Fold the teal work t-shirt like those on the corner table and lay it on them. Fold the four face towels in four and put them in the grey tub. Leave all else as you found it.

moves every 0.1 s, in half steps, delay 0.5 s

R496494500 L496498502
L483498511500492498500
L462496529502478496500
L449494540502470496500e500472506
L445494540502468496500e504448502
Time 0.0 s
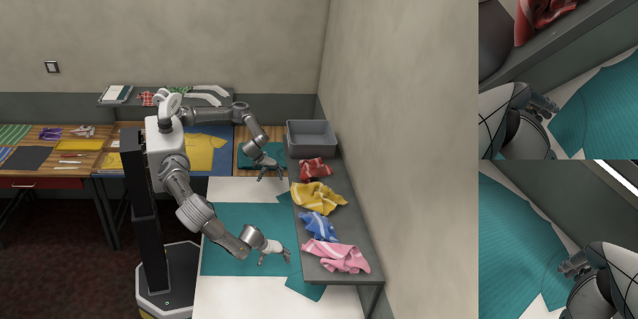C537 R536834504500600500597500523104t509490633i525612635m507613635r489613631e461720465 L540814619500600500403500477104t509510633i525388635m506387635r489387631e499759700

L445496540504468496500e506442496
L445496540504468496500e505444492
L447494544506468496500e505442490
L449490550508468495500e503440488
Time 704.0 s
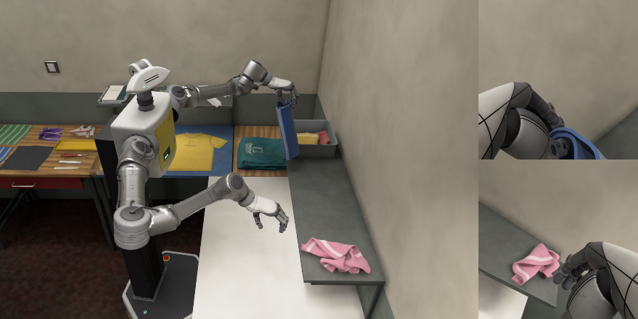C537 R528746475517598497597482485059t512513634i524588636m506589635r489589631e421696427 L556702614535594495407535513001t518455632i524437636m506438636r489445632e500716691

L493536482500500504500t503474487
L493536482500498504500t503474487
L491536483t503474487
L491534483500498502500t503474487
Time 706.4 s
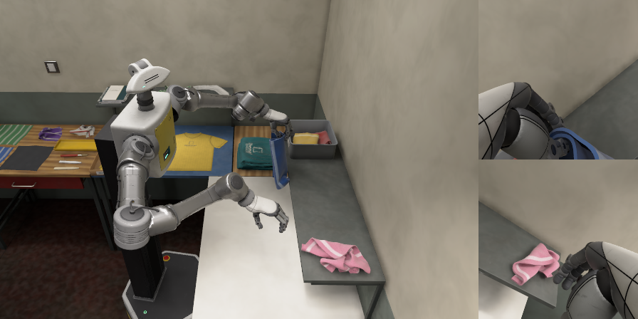C537 R528746475517598497597482485059t512513634i524588636m506589635r489589631e421696427 L549733596524597497404524511001t518455633i525438636m506438636r489445632e503732679

Lt503473487
Lt503473487
Lt503473487
Lt503473487
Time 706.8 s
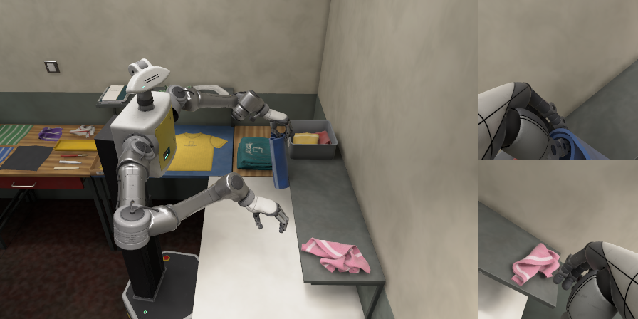C537 R528746474517598497597482485059t512513634i524588636m506589635r489589631e421696427 L549733596524597497404524511001t518455633i527439636m505438636r489445632e503732679

Lt503473487
Lt503473487
Lt503473487
Lt503473487
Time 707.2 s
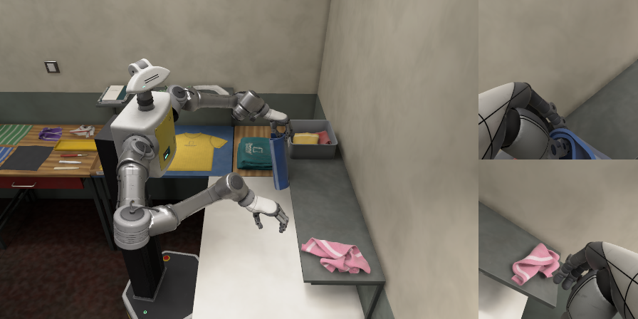C537 R528746474517598497597482485059t512513634i524588636m506589635r489589631e421696427 L549733596524597497404524511001t518455633i527439636m505438636r489446632e503732679

Lt503473487
L498504502t503473487
L500518502t503473487
L502530502500498502500t503473487
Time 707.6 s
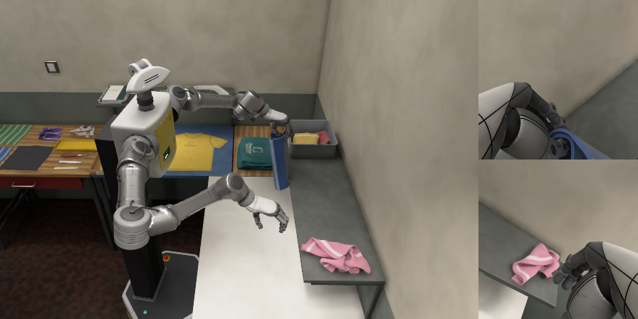C537 R528746474517598497597482485059t512513634i524588636m506589635r489589631e421696427 L549733596524597497404524511001t518455633i527439636m505438636r489446632e503732679

L502534504t503473487
L502534502500500502500t503473487
L500532502500500502500t503473487
L500532502t503473487
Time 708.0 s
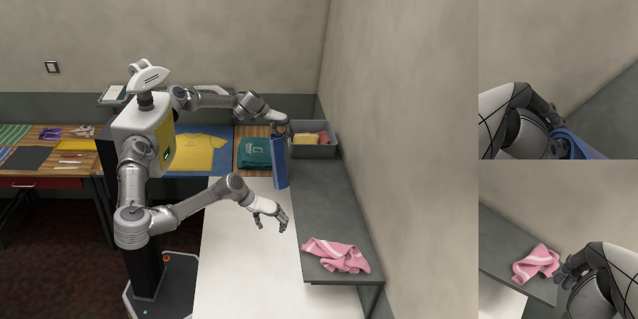C537 R528746474517598497597482485059t512513634i524588636m506589635r489589631e421696427 L549734596524597497404524511001t518455633i527439636m505438636r489446632e503732679

L502532502500498502500t503473487
L504532504t503473487
L510528503500500504500t503473487e496506502
L514526501500500504500t503473487
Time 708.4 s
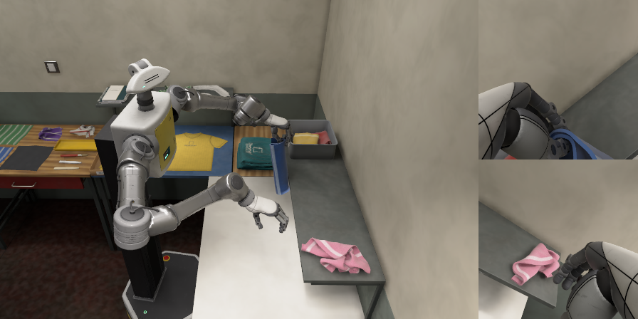C537 R528746474517598497597482485059t512513634i524588636m506589635r489589631e421696427 L550741596522597498403523510001t518456633i527439636m505438636r489446632e501736680

L516526503500498504500t503473487
L516526503500498504500t503472487
L516526503500498504500t503472487
L514526503498500504500t503472487
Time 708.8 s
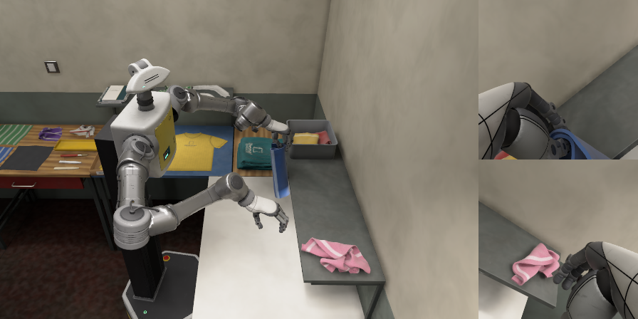C537 R528746474517598497597482485059t512513634i524588636m506589635r489589631e421696427 L551748596521598498403521509001t518456633i527439636m505438636r489446632e500741680

L514528503498500504500t503472487
L516524503500498504500t503472487
L520514501500500506500t503472486m500513494
L524510502500500506500t503472486
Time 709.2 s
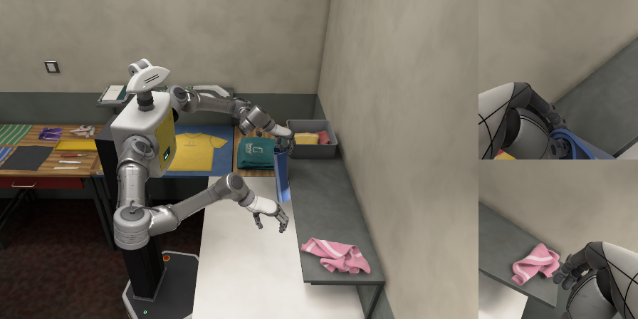C537 R528746474517598497597482485059t512513634i524588636m506589635r489589631e421696427 L555754596517599499402517508001t518456633i527439636m505438636r489446632e499742679

L524508502500498506500t503472486i495519492
L524508502500498506500t503472486
L522508502498500506500t503472486
L522508502498500506500t503472486
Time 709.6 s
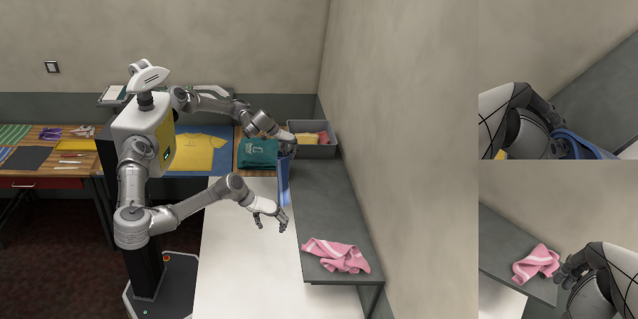C537 R528746475518598497597482485059t512513634i524588636m506589635r489589631e421696427 L559761596514599499401514507001t518455633i527439636m505438636r489446632e499744679

L524508502500500506500t503472486
L524508502500500506500t503472486i494519492e513488485
L524510502501498508500t503472486e511488487
L524508504500498506500t503472486
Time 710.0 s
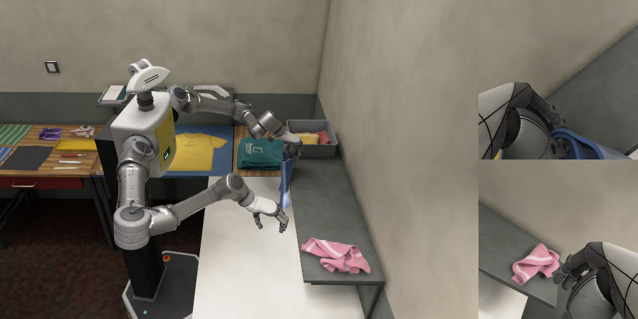C537 R528746474517598497597482485059t512513634i524588636m506589635r489589631e421696427 L564763596508600500401508507001t518456633i527439636m505438636r489446632e500743676

L524502502500500506500t503471486i497520491
L522498502498500506500t503471486
L522496502498498506500t503471486
L524496502500498506500t503471486
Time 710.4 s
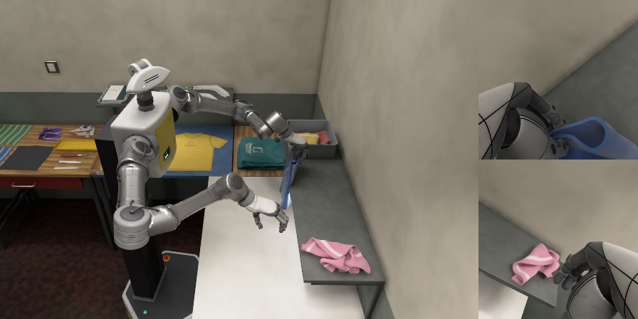C537 R528746474517598497597482485059t512513634i524588636m506589635r489589631e421696427 L570766596503600500400503507001t518456633i526439636m505438636r489446632e502742674

L524498502501500508500t503471486
L524498502501500508500t503471486
L524496502500498506500t503471486
L522498502500498506500t503471486
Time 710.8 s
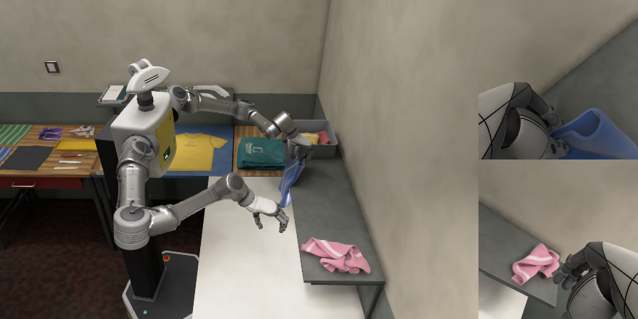C537 R528746474517598497597482485059t512513634i524588636m506589635r489589631e421696427 L575767596497600500400497506001t518456633i524439636m505439636r489446632e504740671

L522498502500500506500t503471486
L524498504498500506500t503471486
L524496504498498506500t503471486
L518496503500498504500t503471486
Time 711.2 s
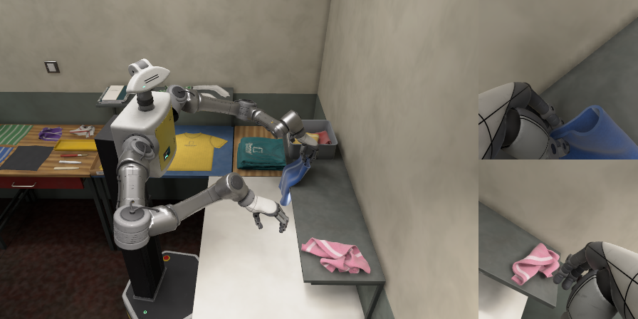C537 R528746474517598497597482485059t512513634i524588636m506589635r489589631e421696427 L581767596491600501401491505001t518456633i524439636m505439636r489446632e507737666

Lt503471486
L498498502500500500500t503471486
Lt503471486
Lt503471486
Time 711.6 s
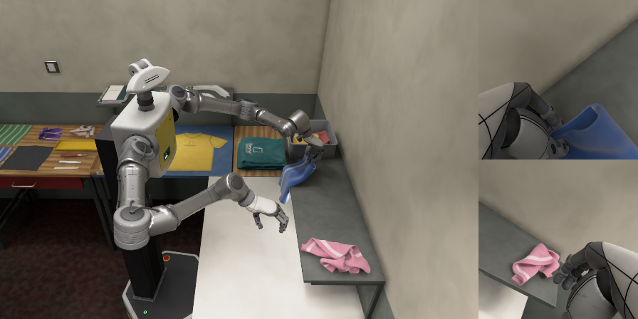C537 R528746474518598497597482485059t512513634i524588636m506589635r489589631e421696427 L586767596485599501401485505001t518456633i524439636m505439636r489446632e509734662

Lt503471486
Lt503471486
Lt503471486
Lt503471486
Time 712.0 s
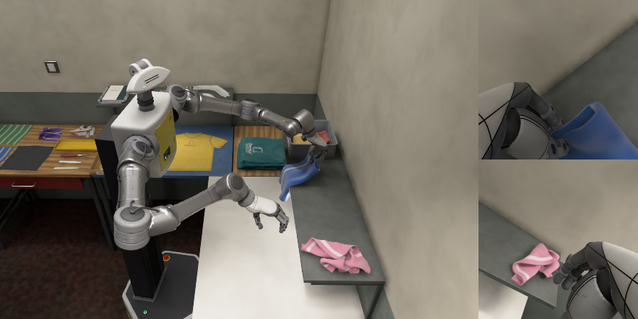C537 R528746474517598497597482485059t512513634i524588636m506589635r489589631e421696427 L589767596483598501402483504001t518456633i524439636m505439636r489446632e511733659

Lt503471486
Lt503471486
Lt503471486
L502496504t503471486
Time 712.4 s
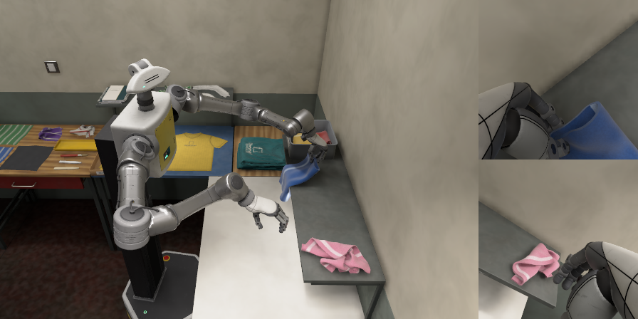C537 R528746474517598497597482485059t512513634i524588636m506589635r489589631e421696427 L589767596483599501402483504001t518456633i524439636m505439636r489446632e511733659

L508492503500500502500t503471486
L512490501500500504500t503471486
L514490501500500504500t503471486
L514490501t503471486
L514490503500500502500t503471486
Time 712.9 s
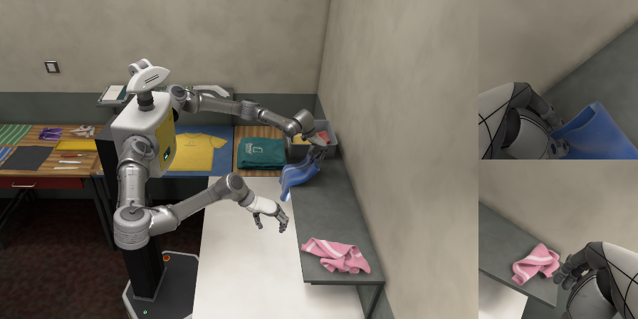C537 R528746474517598497597482485059t512513634i525588636m506589635r489589631e421696427 L589767596483599501402483504001t518456633i524439636m505439636r489446632e511733659

L514490505500500504500t503471486
L514488503t503471486
L514488501500500502500t503471486
L512490503500500504500t503471486
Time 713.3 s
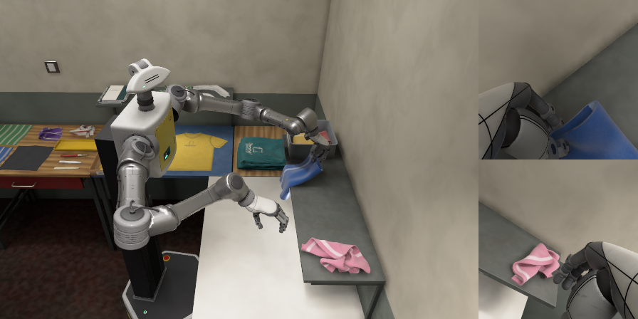C537 R528746474517598497597482485059t512513634i524588636m506589635r489589631e421696427 L592765596480598501402480504001t518456633i524439636m505439636r489446632e512730656

L512488503t503471486
L510488503t503471486
L508488501t503471486
L506488502498500500500t503471486
